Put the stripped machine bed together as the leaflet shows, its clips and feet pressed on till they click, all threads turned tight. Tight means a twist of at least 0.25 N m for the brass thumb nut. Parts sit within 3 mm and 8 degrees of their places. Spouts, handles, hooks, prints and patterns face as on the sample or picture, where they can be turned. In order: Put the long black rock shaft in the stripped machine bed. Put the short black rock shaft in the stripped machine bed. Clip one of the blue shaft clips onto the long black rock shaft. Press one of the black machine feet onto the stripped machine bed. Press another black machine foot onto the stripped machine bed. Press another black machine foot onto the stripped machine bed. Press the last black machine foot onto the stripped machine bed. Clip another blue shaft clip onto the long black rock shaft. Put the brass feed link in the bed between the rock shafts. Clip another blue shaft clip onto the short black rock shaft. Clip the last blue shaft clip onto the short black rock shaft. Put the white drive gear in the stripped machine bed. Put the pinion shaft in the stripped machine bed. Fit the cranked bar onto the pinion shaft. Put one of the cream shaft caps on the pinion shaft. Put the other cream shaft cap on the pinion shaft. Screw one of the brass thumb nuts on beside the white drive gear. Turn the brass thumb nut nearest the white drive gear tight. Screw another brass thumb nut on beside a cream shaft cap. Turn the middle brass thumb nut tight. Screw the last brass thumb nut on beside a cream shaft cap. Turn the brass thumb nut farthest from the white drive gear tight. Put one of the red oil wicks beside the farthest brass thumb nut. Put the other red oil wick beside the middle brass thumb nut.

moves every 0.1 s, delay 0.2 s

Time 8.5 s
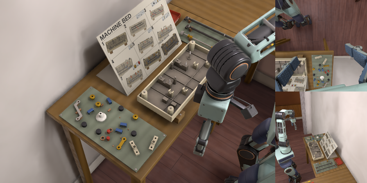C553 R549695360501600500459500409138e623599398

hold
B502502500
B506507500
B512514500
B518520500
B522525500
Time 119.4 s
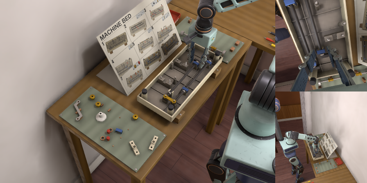C553 R565754482500600500421500562039e634638454

R475478478500497500500e487486496
R467484470499497500500e479488501
R462490467499497500500e473491504
R460493465500496500500e469493506
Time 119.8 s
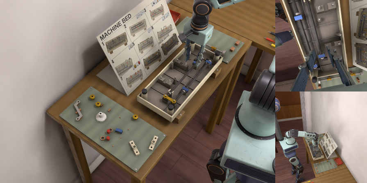C553 R557747474500600500419500559039e631634452

R461495466500496500500e468495507
R461497465500497500500e465496507
R460498465499497501500e463498506
R460498465499496501500e462499505
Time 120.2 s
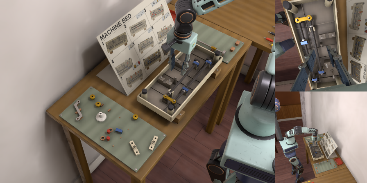C553 R538744457501600500416500555039e614630455

R461499465500497501500e460501504
R461500465500497501500e459502503
R461500465499496501500e458504501
R461501465499496501500e456506499
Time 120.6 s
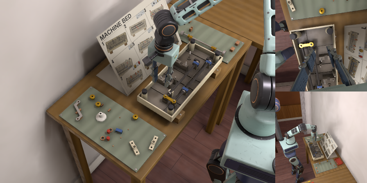C553 R523743443500600500414500551039e600629456

R461503465500497500500e456508498
R461504465500497501500e455509495
R461507465500497501500e455511493
R462510466500496501500e455514492
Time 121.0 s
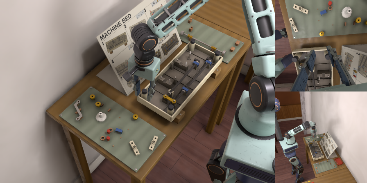C553 R504744426501600500411501546039e575633455

R464516469500496501500e456517491
R468524472499497501500e459521491
R476529478500497501500e466521492
R485529487500498501500e476519496
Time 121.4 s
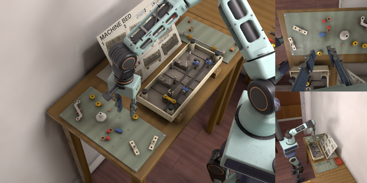C553 R490750413501600500409500541039e560638452

R493524494500498501500e486515499
R498517499
R500509499
hold
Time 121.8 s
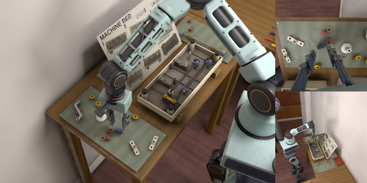C553 R484761408501600500408501538039e548647449

hold
R500500501
hold
hold
R500504500
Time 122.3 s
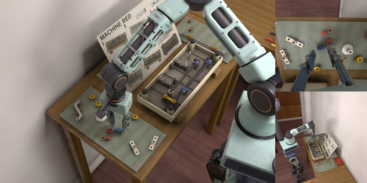C553 R484763408500600500408500538039e547648449

R500509500
R500513500
R500514500
R500511500
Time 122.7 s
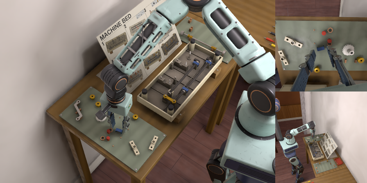C553 R484766408500600500408500538039e546649449

R500506500
hold
hold
hold
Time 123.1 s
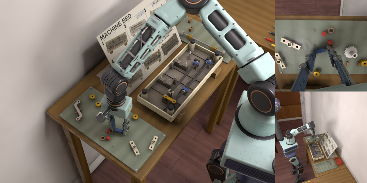C553 R484770408500600500408500538039e545651449

R500500500500500500461
hold
hold
hold
hold
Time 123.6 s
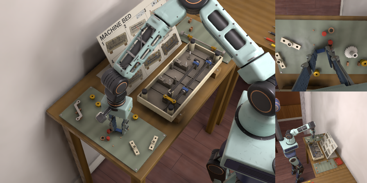C553 R484770408500600500408500538025e545651449

hold
hold
hold
R500497500
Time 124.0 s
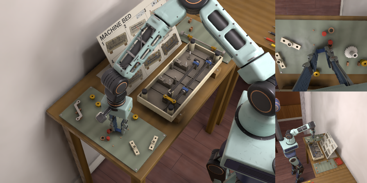C553 R484770408500600500408500538024e545651449

R500492500e504497502
R505483501500501500500e510491503
R512473502500503500500e518481503
R523468506500504500500
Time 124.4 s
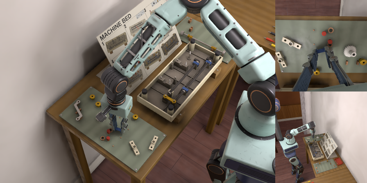C553 R485766408500600500408500539024e547649450

R533470510500505500500
R540474514499505499500e542473506
R544479517499505499500e546476506
R543483521500505499500e547479504
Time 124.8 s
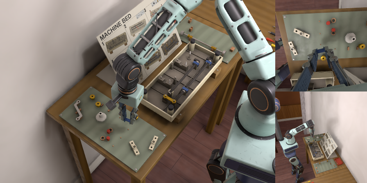C553 R496754412499600500410499544024e557639451

R542485523500506499500e548482502
R541488526500506499500e548485501
R540490530500505499500e548488499
R538492534500505499500e548491498
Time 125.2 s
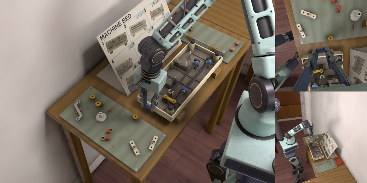C553 R517746423499600500415499552024e584627453

R535496536500505499500e544496498
R530503536500505499500e535501500
R524511534500504499500e525506504
R515515526500503499500e512507506
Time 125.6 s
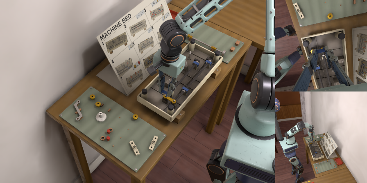C553 R532744438499600499419500559024e604625452

R506514512501502500500e500506505
R501511504501501500500
R500507500
R500503500
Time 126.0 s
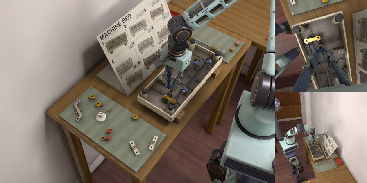C553 R536750445500600499421500561024e606628455

R500501500
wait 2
R500501500
R501503500500501500500
R501504500
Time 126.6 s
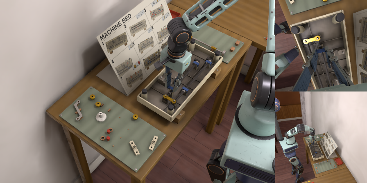C553 R536751445500600499421500561024e606629455

R500504500
R500505500
R500506500
R500507500
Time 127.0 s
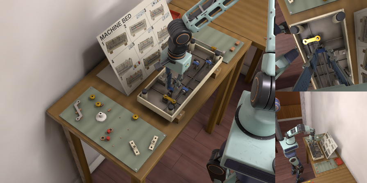C553 R536753445500600499422500562024e605629456

R500507500
R500507500
R500509500
R500513500
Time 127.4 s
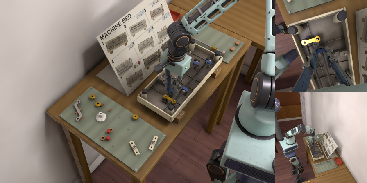C553 R536756445500600499422500562024e604630457

R500516500e495510507
R500514500e497509507
R500512500
R500511500
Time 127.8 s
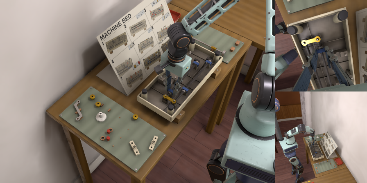C553 R536756445499600500421499562024e603631458

hold
hold
R500507500
R500504500
R500501500
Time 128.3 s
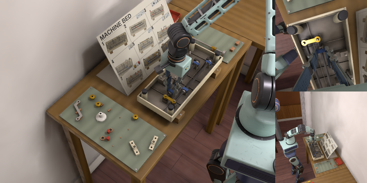C553 R536756445499600500421500562024e604631458

R500499500
hold
hold
R500501500
R500503500
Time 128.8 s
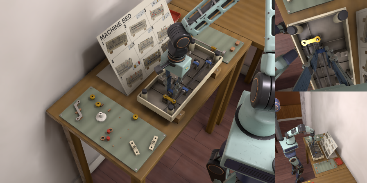C553 R536756445499600500422500562024e604630457

R500502500
R500501500
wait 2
R500501500500500500510
R500501500500500500507
hold
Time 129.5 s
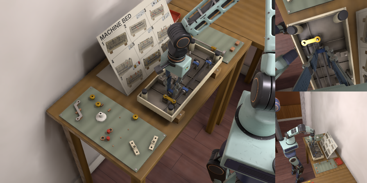C553 R536756445499600500421500562024e604630457

hold
R500497500
R500491500500499500500
R496482498500496500500e506495495
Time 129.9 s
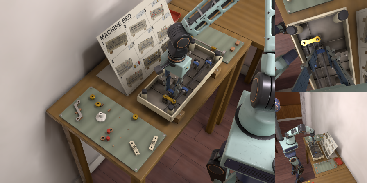C553 R536756445499600500422500562031e604630457

R491473492500492499500e505494494
R480473485500488499500e493495496
R467482479500485500500e475501502
R456492477500484500500e461507508
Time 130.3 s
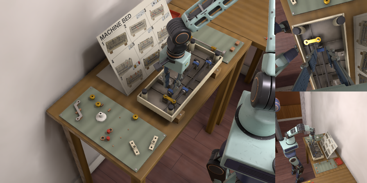C553 R534747443500600500416500555031e604627454

R452499477500484500500e453513509
R451503480500484500500e452517508
R451505483500484500500e453520506
R451506486500484500500e454521503
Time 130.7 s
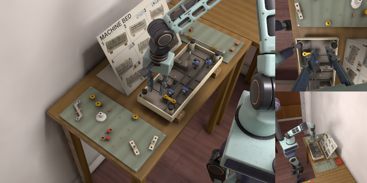C553 R518744434500600500407500536031e590630457

R450507489500485501500e456522501
R450508491500485501500e457524498
R450510492500484501500e459525495
R451512494500484501500e461527494
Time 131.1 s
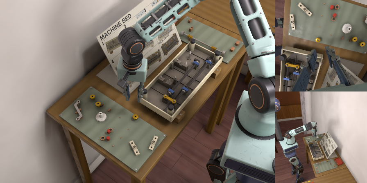C553 R496746427501600500401501513031e569640458

R454514496500485501500e463527492
R461517498501487501500e469525491
R470520500501489501500
R482518501500492502500
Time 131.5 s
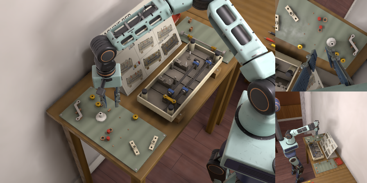C553 R474751424501600499401501489031e551652455

R492513501500495502500
R498508501
R500503500500499501500
hold
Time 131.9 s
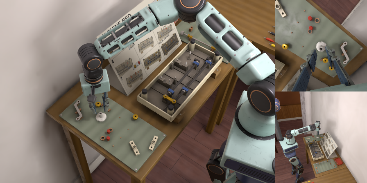C553 R465759424500600499403500476031e543660452

hold
hold
R500505500
R500510500
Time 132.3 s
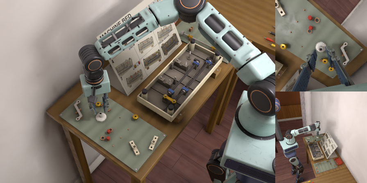C553 R465760424500600499403499475031e543660453

R500514500
R500516500e496510501
R500513500e497509501
R500507500e498504500
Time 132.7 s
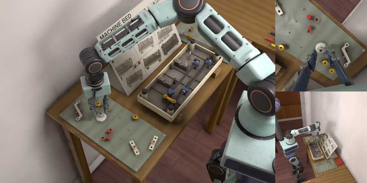C553 R465765424500600499403500475031e542663453

R500503500e499502500
Re499502500
hold
hold
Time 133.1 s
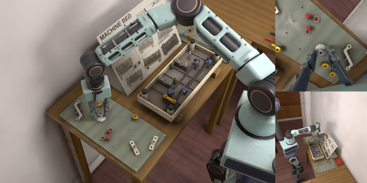C553 R465767424500600499403500475031e542664453

hold
hold
R500500500500500500469
hold
hold
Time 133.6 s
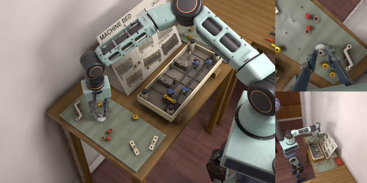C553 R465768424500600499403500475030e542665453

hold
hold
hold
hold
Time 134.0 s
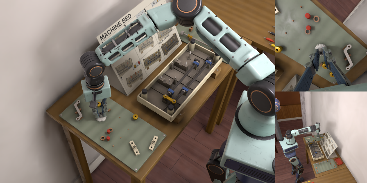C553 R465768424500600499403500475014e542665453

hold
R500497500
R500491500
R506483504
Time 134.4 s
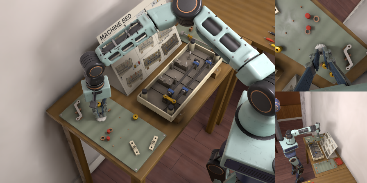C553 R465767424500600499403500475013e542664453

R516476511
R526473520e529480514
R534476526e537482518
R539481529e541483517
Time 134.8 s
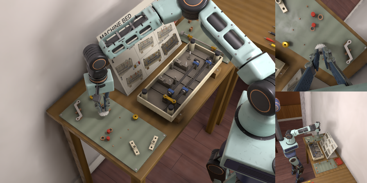C553 R470759427499600500403499475013e546659454

R541484530500500499500e543483515
R540485531e543485512
R541487532e542486509
R541488531e544488507
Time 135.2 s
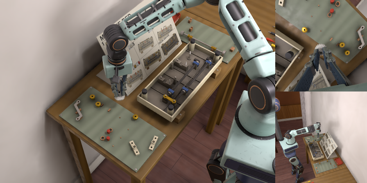C553 R487751440499600500403499475013e564651462

R541489531e544490505
R542490531e544491503
R541490531e542492501
R541491530e541494499
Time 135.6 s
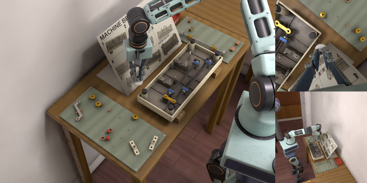C553 R505746454499600500403499475013e584645465

R541492531e541496497
R542493531e540497495
R542494531e538498494
R542494532e536499493
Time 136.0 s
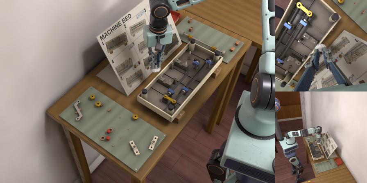C553 R525741470499600500403499475013e608642465

R542495532e534501492
R542497532e532502491
R542499531e530505492
R540503529e526506493
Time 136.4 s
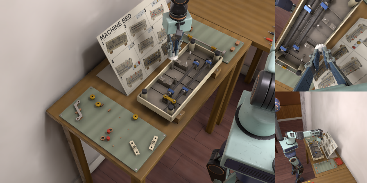C553 R541739482499600499403499475013e621642462

R536509527e521508495
R527512520e514509498
R514513510e506507501
R504510504e500504503
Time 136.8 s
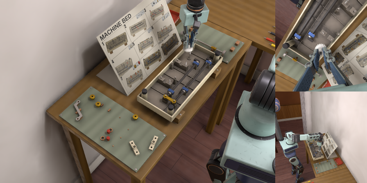C553 R559742495499600499403499475013e635646459

R500507501e498502502
R500503500e499501501
Re500501500
hold
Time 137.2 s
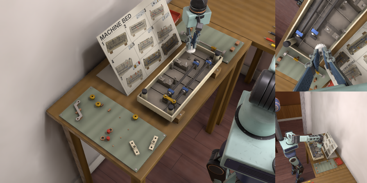C553 R560746496500600500403500475013e635648460

hold
hold
R500502500
R500503500
R500504500
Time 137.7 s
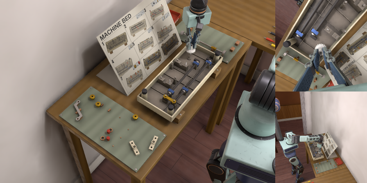C553 R560746496499600500403499475013e635648460

R500504500
R500507500
R500511500
R500513500
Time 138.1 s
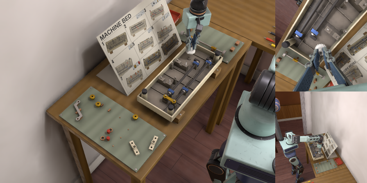C553 R560748496499600500403499475013e635649460

R500512500
R500512500e500508504
R500512500e500509504
R500512500e499507504
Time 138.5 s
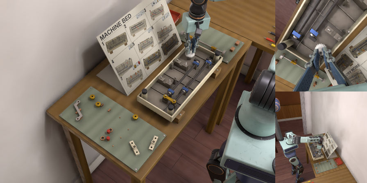C553 R560753496499600500403499475013e634650461

R500511500e499506503
R500508500
hold
hold
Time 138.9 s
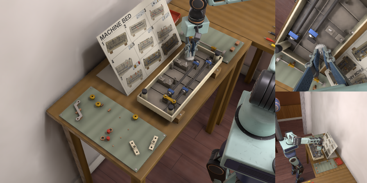C553 R560758496499600500403499475013e634654463

R500501500500500500510
R500501500500500500508
R500501500
hold
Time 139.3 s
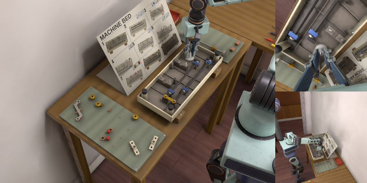C553 R560758496499600500403499475023e634654463

R500496500
R500490500
R505483501500496500500
R513475503500489500500e513491490
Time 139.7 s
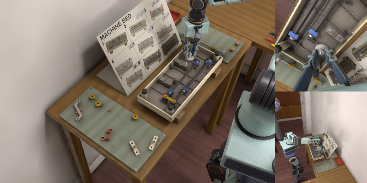C553 R560756496499600500403499475022e634653463

R524476509500485500500e519495488
R534487517500483500500e522503489
R536500526500482499500e519512494
R531508534500482499500e510518502
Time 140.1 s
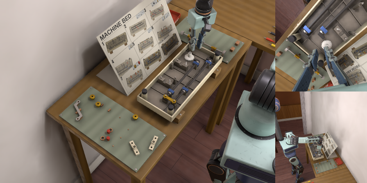C553 R569748500499600500410499456022e642651458

R522514538500482500500e502521508
R514518540500482500500e494525514
R507520535500484499500e489523515
R502522526501487499500e489521513
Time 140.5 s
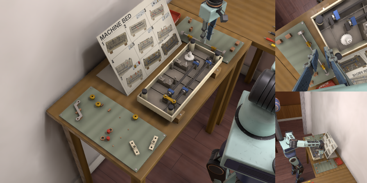C553 R580753517499600499426499433022e644661461

R499520516501490499500
R499515508501493499500
R499508503501496500500
hold
